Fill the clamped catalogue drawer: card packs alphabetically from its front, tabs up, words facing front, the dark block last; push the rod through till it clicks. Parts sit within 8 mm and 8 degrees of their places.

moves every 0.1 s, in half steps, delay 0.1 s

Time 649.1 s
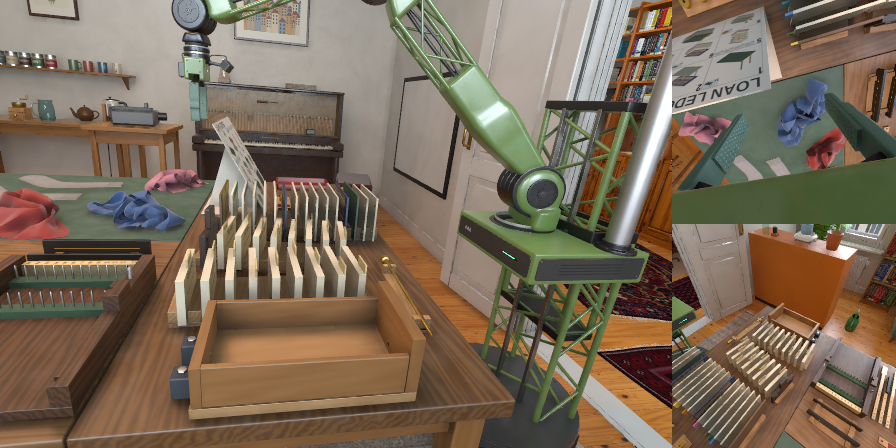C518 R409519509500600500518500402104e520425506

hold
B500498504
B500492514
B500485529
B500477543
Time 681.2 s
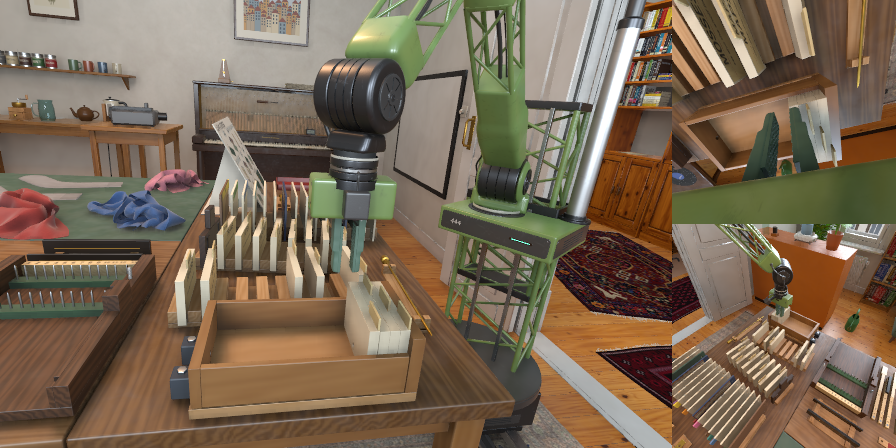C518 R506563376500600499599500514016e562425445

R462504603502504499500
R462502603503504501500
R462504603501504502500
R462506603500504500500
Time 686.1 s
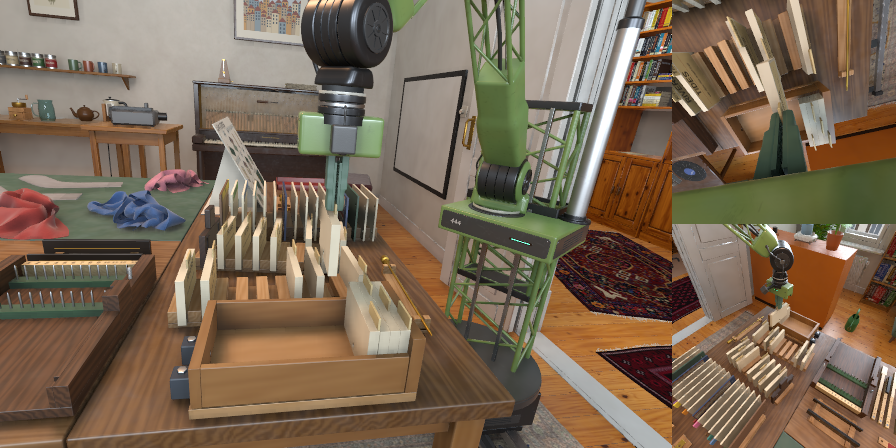C518 R505543373500600501599500515002e566420448

R528498412500496500500
R523498434500496500500
R514500458
R507496481
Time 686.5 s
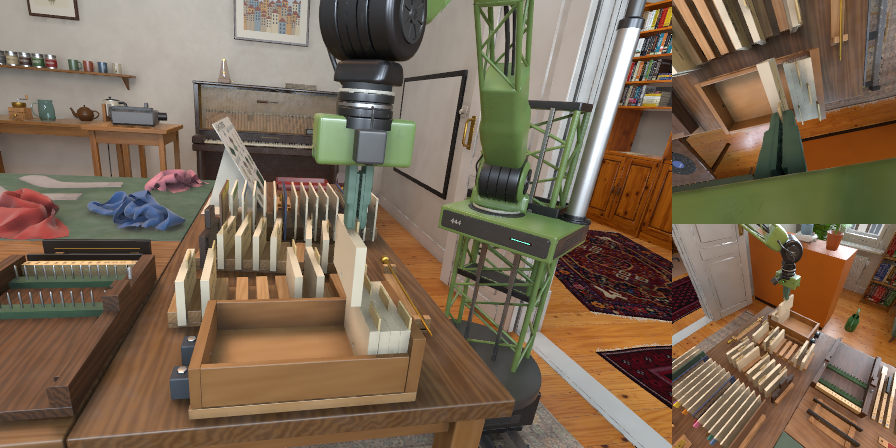C518 R510543358500600501598500517002e568424441

hold
hold
hold
hold
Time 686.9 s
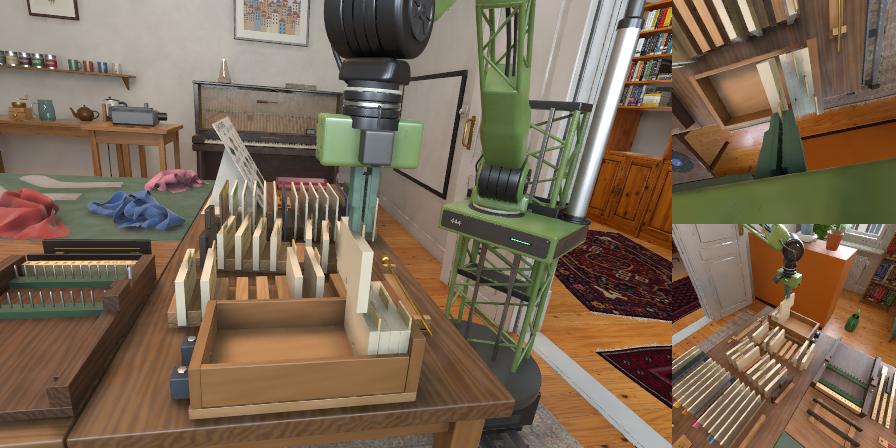C518 R511543355500600500598500518002e569425439

R500514500
R500530500
R499548498
R498560501
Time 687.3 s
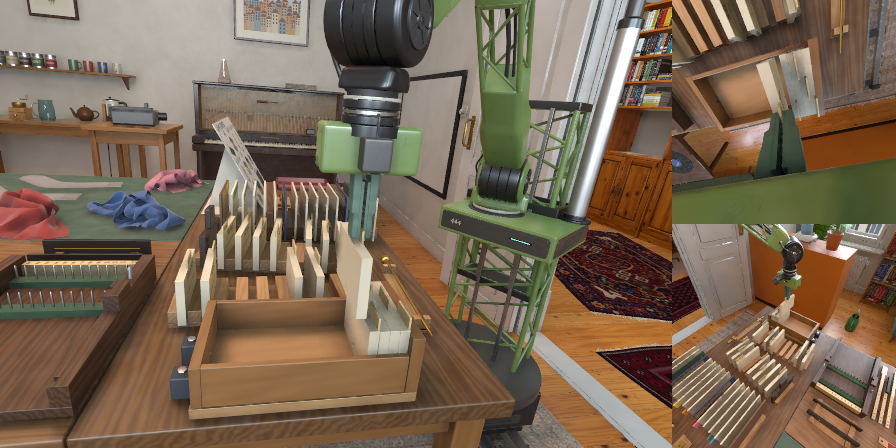C518 R511547355500600500598500518002e567427437

R500566500
R501564502
R503556501
R504546500
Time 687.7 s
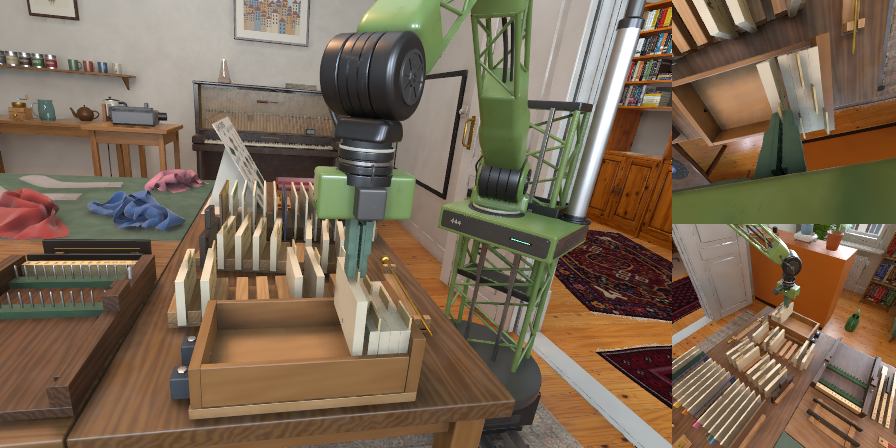C518 R511559355500600500598500518002e565431434

R507534500
R508524502
R506512501
R503504501500500500510
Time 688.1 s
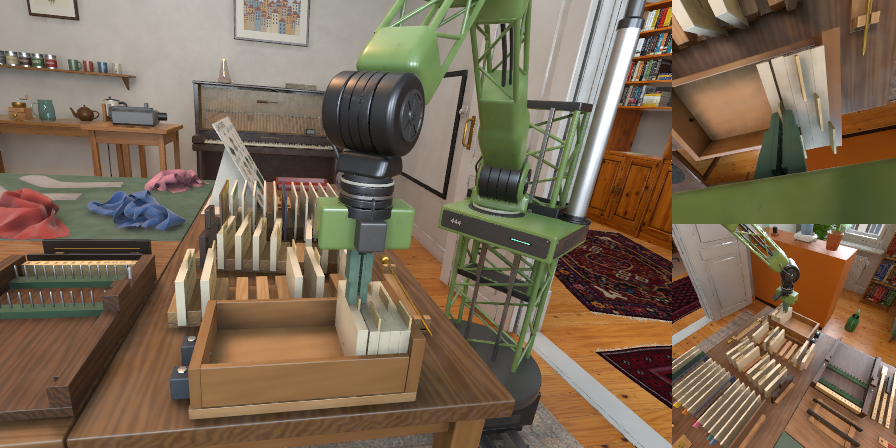C518 R512568356500600500598500518002e564434432

R500502500
hold
hold
hold
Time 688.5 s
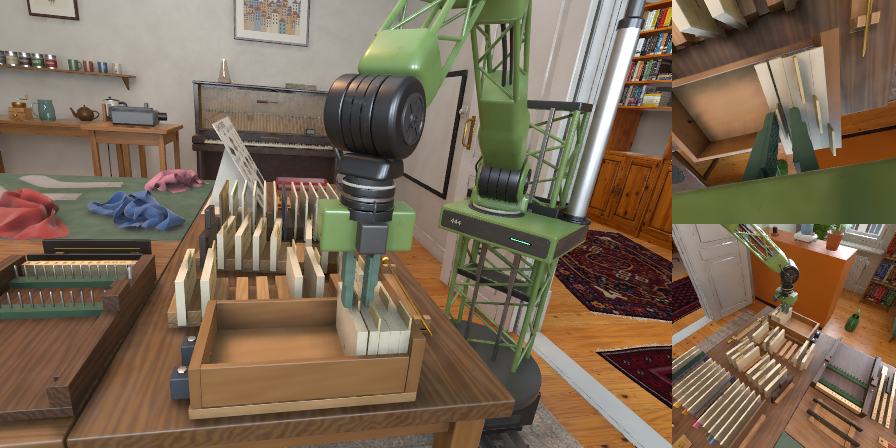C518 R512568356500600500598500518016e564434432

hold
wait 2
R500486500
R499472506
R492468537500502500500
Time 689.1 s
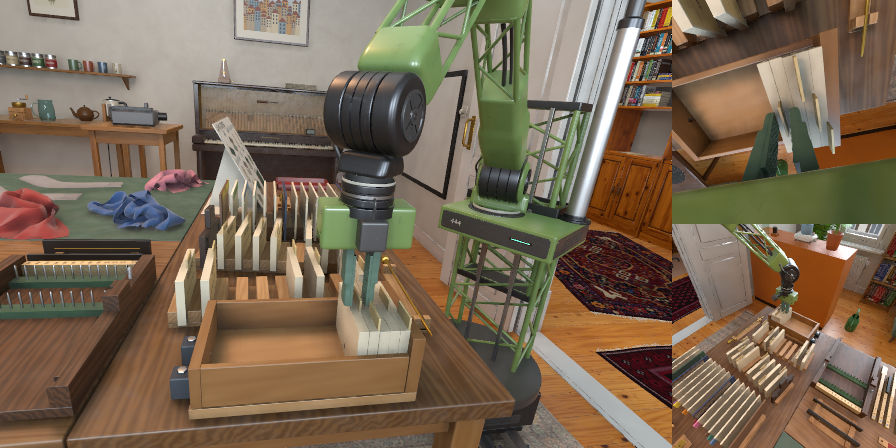C518 R512565356500600500598500518016e565433433

R485478570
R478490594500504500500
R477498601
R475504605500504500500
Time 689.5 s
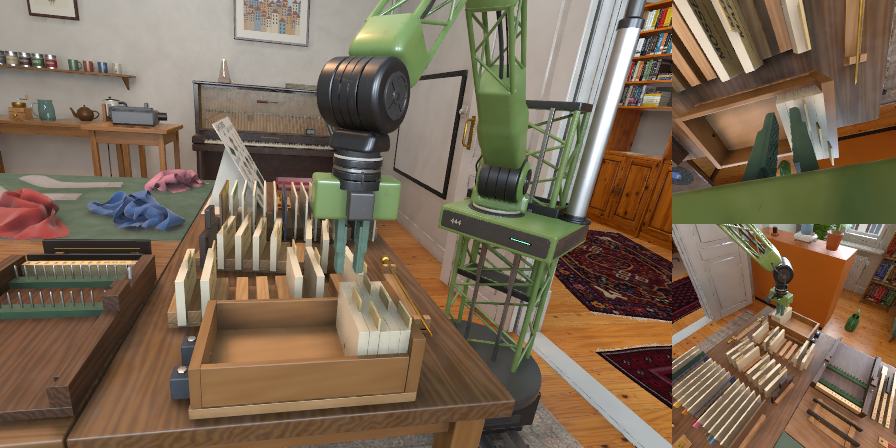C518 R509562371500600500599500515016e564427441

R478504605500504500500
R478504605500504500500
R476504606
R475502605502504499500
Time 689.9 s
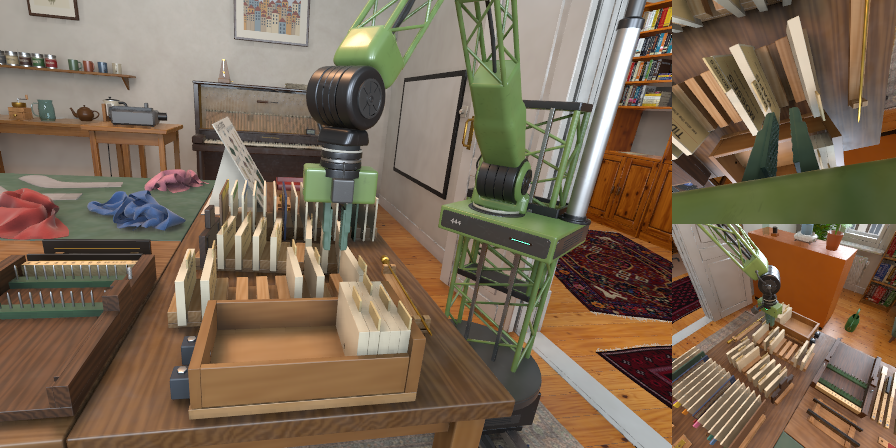C518 R503563397500600499599500513016e559418457

R477504603
R477504603501504502500
R476504606501504502500
R478504605502504499500
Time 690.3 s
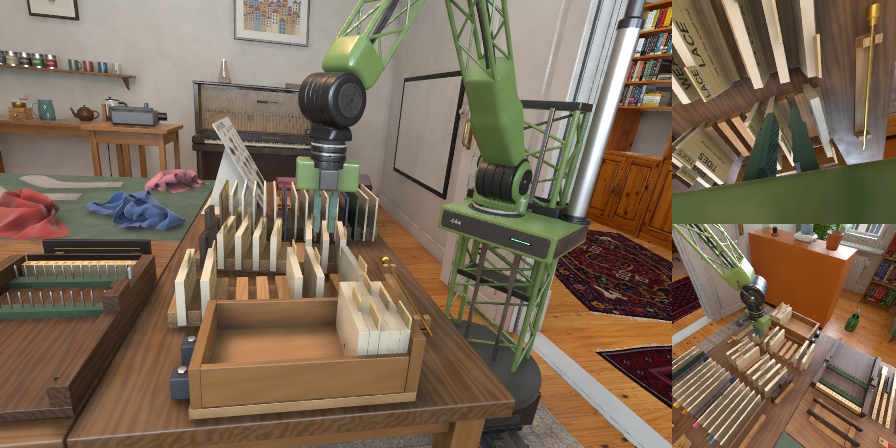C518 R498564420500600500600501510016e556413469

R477504603502504499500
R477502601
R479502595500502500500
R483504572
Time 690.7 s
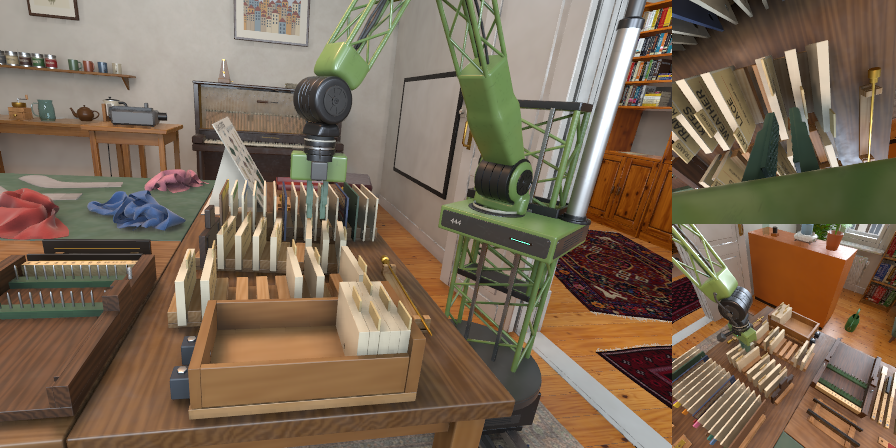C518 R493565441500600499600500508016e552410481

R490502546500502500500
R496502521
R497500507
R499498498503500501500
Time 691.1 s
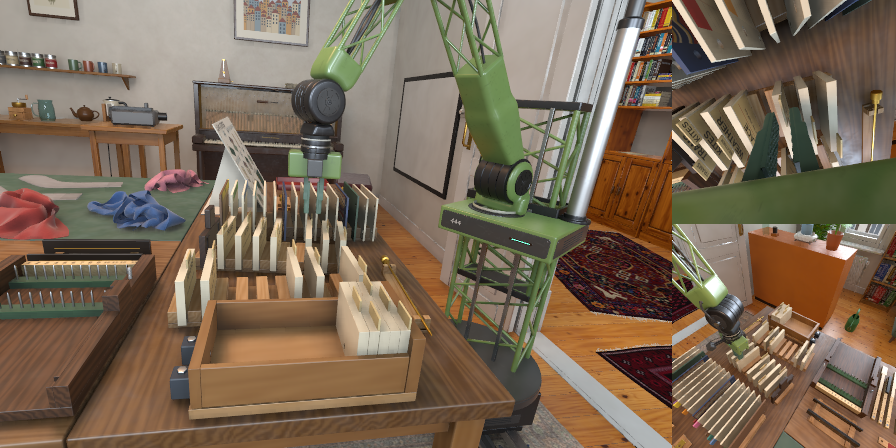C518 R492565448500600499600500507016e551409485

hold
R500500500
hold
hold
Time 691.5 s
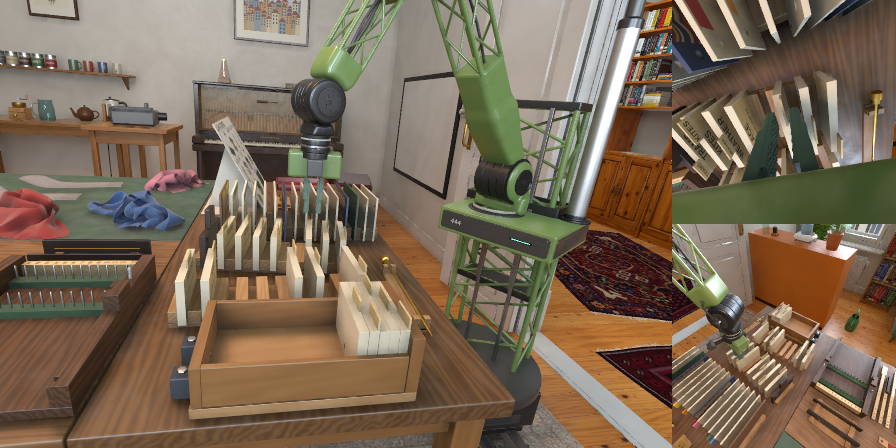C518 R492565448500600500600500507016e551409484

hold
R500516500
R500530500500502500500
R498530501
R501520502
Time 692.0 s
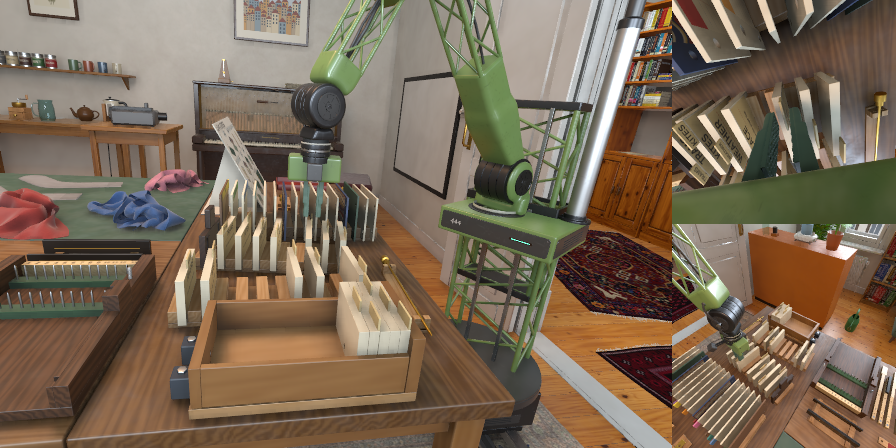C518 R492568448500600500600500506016e549411483

R500512500
R500506500
hold
R500500500500500500484
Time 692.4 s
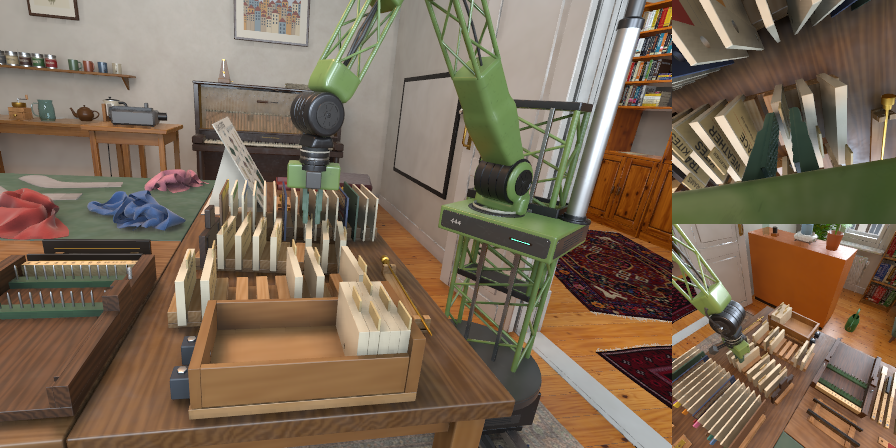C518 R492571448500600500600500506016e547412482

hold
hold
hold
hold
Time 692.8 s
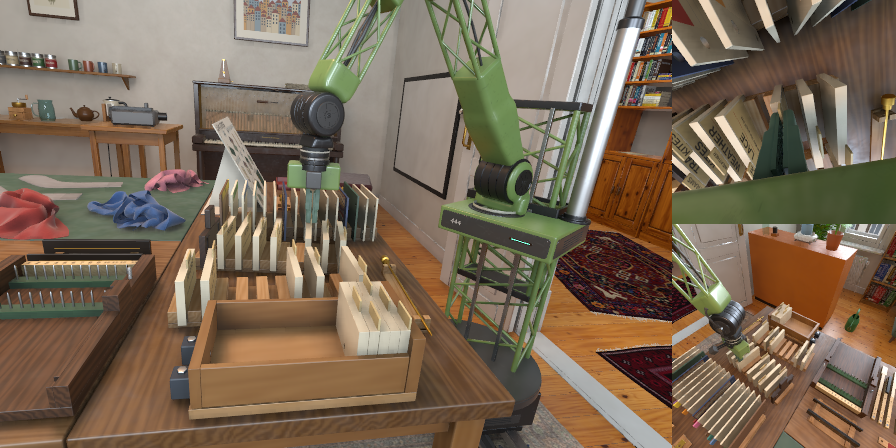C518 R491571448500600500600500506002e547413482

hold
R500496500
R500482500
R500462500
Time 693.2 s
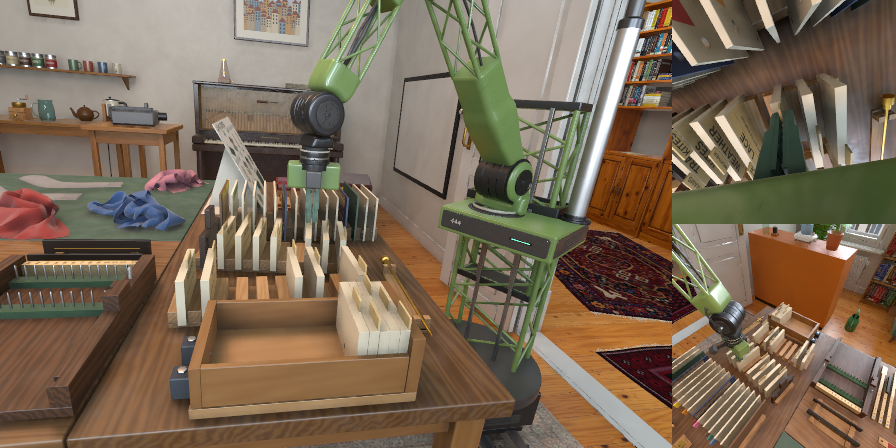C518 R492571448500600501600500506002e547413482

R500432500
R501408494
R505402474
R510418447500498500500
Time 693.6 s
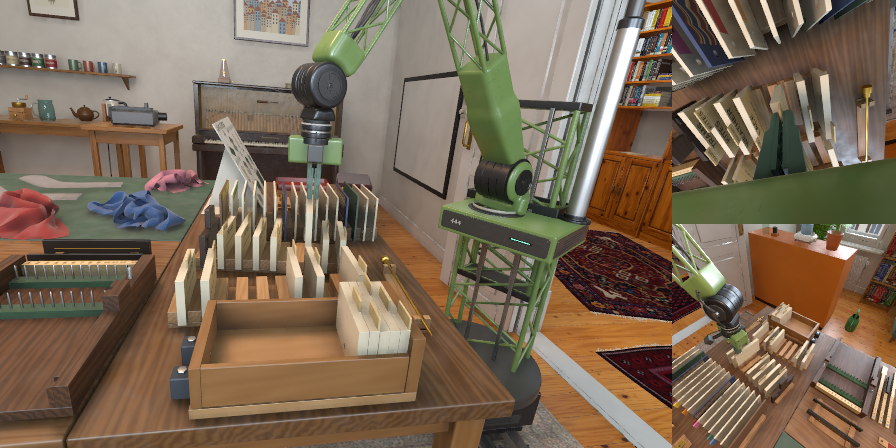C518 R492555447500600500600500506002e555406487

R514450416500496500500
R519476397500494500500
R518494388
R518496388497496499500
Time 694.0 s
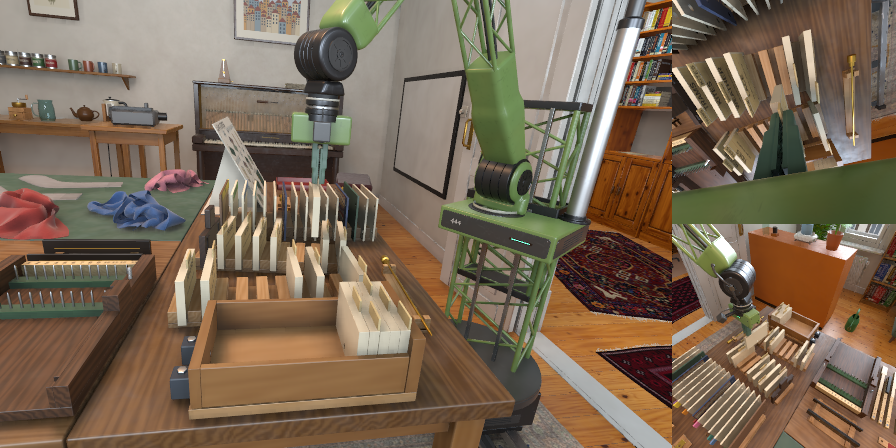C518 R495545425500600501600500509002e563405479

R519496390497494499500
R518496388
R520496387500496500500
R519496390498496501500
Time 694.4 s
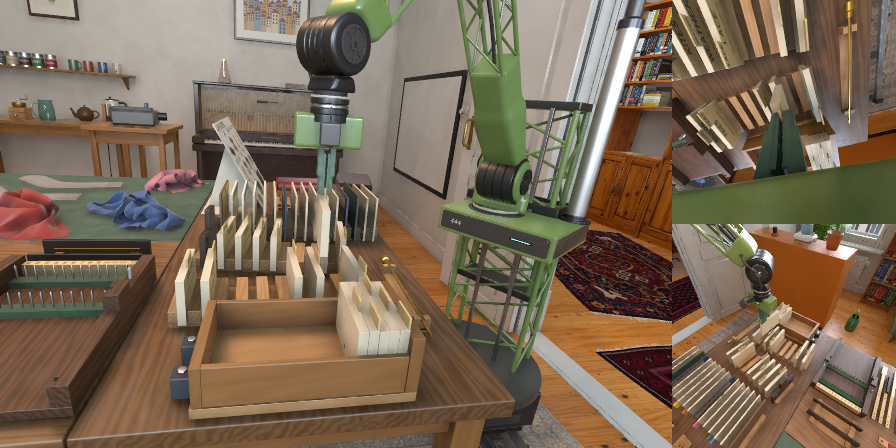C518 R500544401500600501599500512002e564410465

R519496390498496501500
R519496390499496498500
R519496390499494498500
R517496398
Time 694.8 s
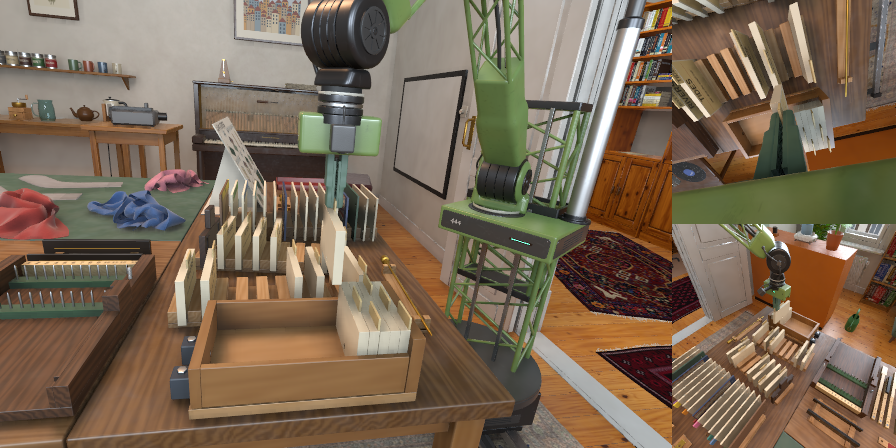C518 R503543380501600501599499515002e565416455

R514496423498496501500
R507498451
R504498479
hold
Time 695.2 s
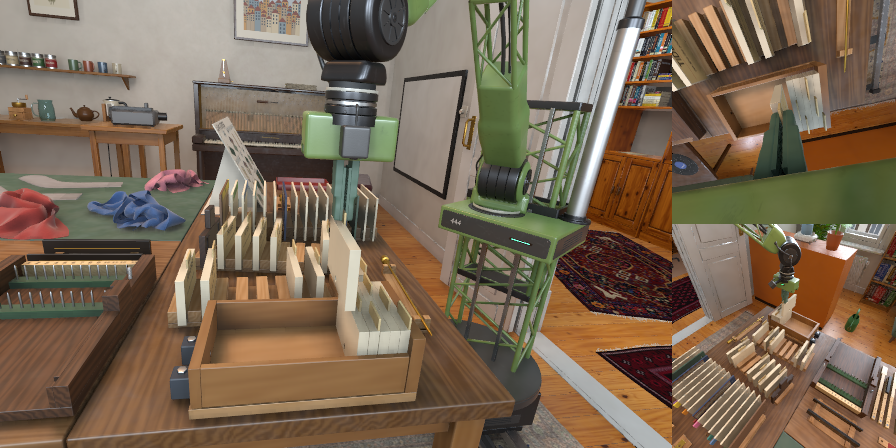C518 R506543365500600500598500518002e566422445

R500500500
hold
hold
R500514500
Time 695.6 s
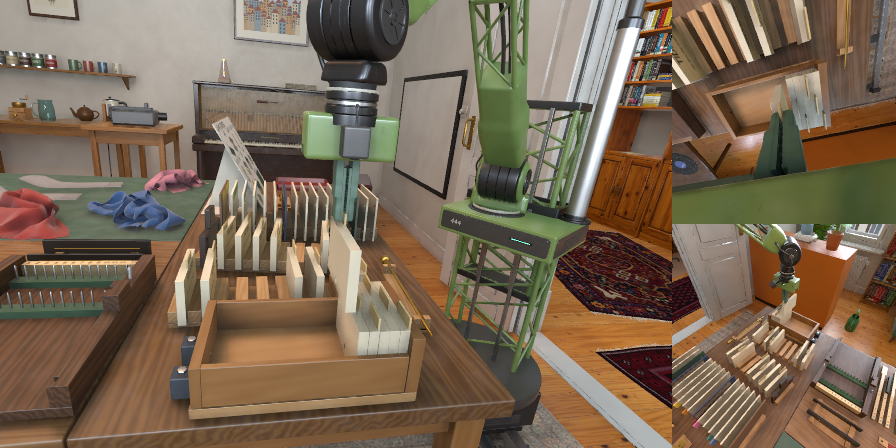C518 R506543365500600500598500518002e566422445

R500530500
R500548500
R501558502
R500564500
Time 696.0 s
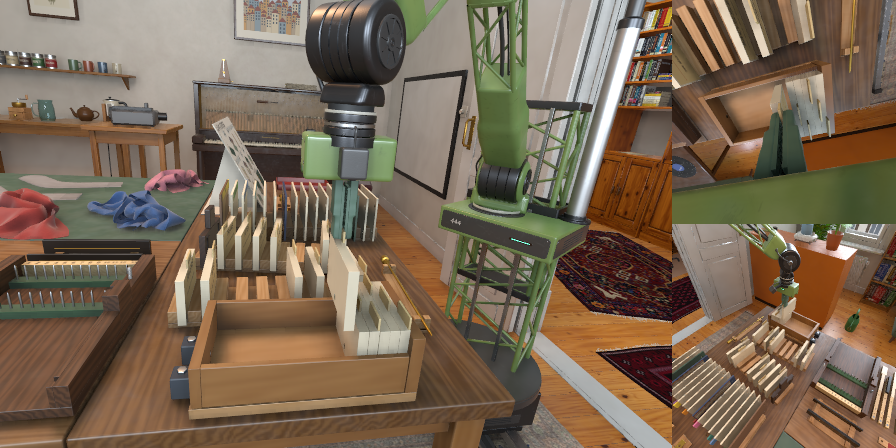C518 R506552365500600500598500518002e564425442

R502566499
R504556500
R506546501
R507534503
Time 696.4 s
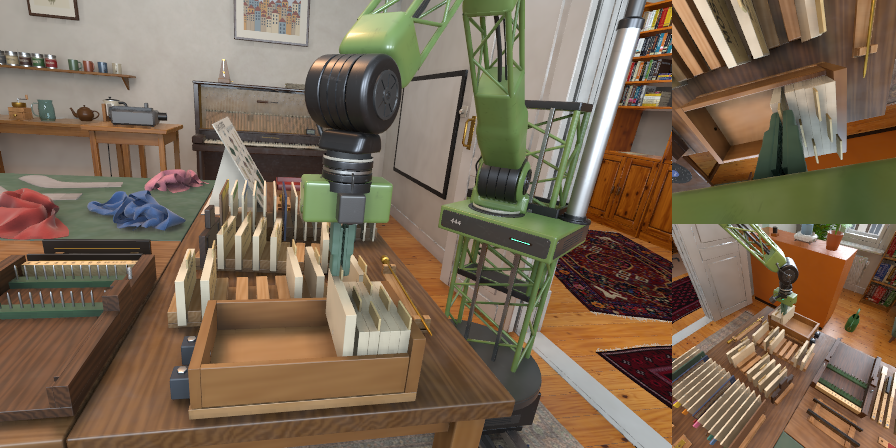C518 R507564365500600500598500518002e562430438

R508524502
R506510501
R502504499500500500510
hold
